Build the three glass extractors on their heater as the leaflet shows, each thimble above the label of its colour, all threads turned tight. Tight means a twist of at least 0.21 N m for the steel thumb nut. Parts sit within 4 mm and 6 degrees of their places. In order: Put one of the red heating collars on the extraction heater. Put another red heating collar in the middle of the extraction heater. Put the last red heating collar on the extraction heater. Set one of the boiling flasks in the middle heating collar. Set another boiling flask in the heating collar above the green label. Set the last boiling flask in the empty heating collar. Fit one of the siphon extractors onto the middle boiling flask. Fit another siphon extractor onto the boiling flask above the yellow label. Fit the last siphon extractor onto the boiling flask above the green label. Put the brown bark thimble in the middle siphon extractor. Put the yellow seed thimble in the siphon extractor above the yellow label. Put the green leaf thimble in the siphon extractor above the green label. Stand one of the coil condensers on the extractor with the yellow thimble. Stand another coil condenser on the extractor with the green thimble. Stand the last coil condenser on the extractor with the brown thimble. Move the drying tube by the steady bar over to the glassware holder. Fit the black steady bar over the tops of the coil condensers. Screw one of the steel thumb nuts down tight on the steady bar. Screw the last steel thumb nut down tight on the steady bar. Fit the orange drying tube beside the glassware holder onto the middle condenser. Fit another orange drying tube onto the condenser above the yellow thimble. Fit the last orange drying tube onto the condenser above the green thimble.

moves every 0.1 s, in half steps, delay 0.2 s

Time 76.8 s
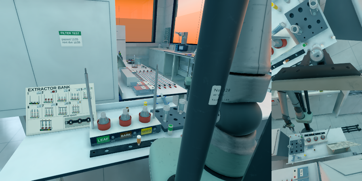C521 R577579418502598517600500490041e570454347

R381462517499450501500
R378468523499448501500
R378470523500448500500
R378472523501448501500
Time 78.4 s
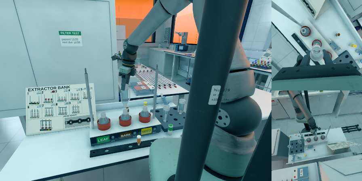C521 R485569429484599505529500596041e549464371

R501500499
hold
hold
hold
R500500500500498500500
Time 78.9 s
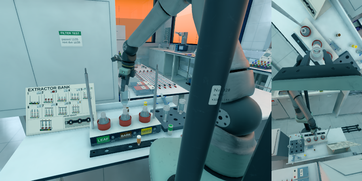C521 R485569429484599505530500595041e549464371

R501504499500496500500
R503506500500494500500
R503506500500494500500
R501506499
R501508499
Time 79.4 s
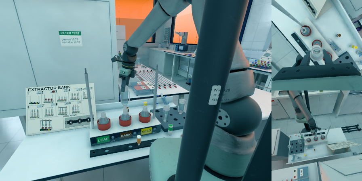C521 R485570429484599505527500596041e549464371

R500510500
R500510500
R500510500
R500510500
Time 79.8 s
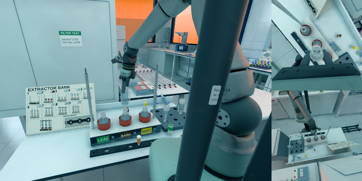C521 R486572428484599505526500597041e549465372

R500510500
R500508500
R500508500
R500510500
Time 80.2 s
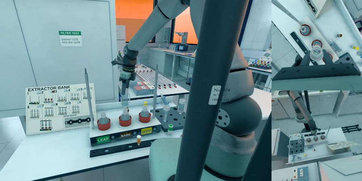C521 R486575428484599505526500597041e548465373

R499510499
R499510499
R500510500
R500510500
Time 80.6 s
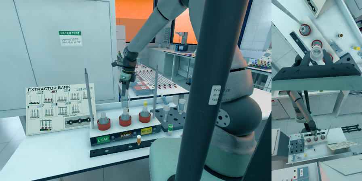C521 R485577428484599505526500597041e547466374

R500506500
hold
hold
R500502500499498501525
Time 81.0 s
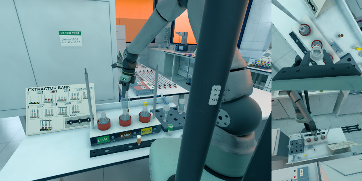C521 R485578428484599505526500597041e547466375

hold
R500502500500500500500
hold
hold
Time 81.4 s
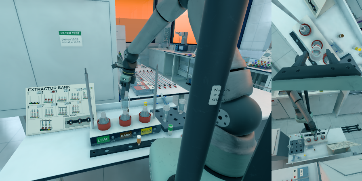C521 R485579428483599504525500597066e547467375

hold
R508472497500502500500
R518446496500506500500
R538442493501512501500
R555454490500520503500
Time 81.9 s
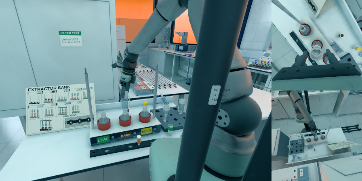C521 R486576428484599504526500597066e548466374

R575478487500532503500
R592504487501542501500
R605528492501548501500
R612542496500552500500
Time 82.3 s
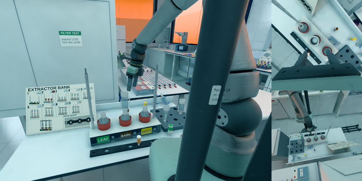C521 R498567426483598508541500591066e556459363

R612554502499554499500
R607560511499552499500
R602562528499544499500
R596560548499534499500
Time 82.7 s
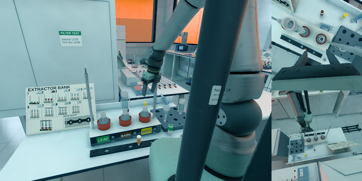C521 R522575425487598514573500568066e561457357

R586556564499524499500
R576548571499516499500
R562538568499510499500
R547528558499506499500
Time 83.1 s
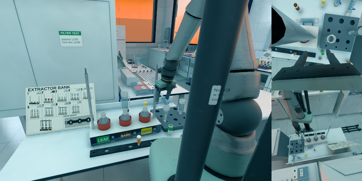C521 R545590437492598516589500545066e564463374

R530518541
R516512524
R507504510
hold
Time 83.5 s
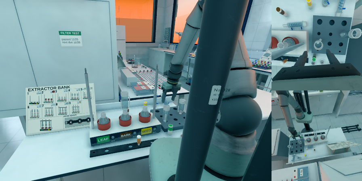C521 R554595447493599515591500541066e566467382

hold
R500500500
hold
hold
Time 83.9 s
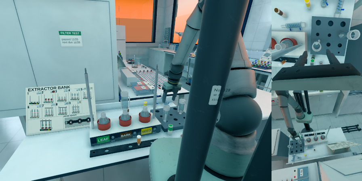C521 R555596449493599515591500541066e567468383

R497530506500502500500
R494558508500504500500
R494566511500504500500
R494558508
R496546507
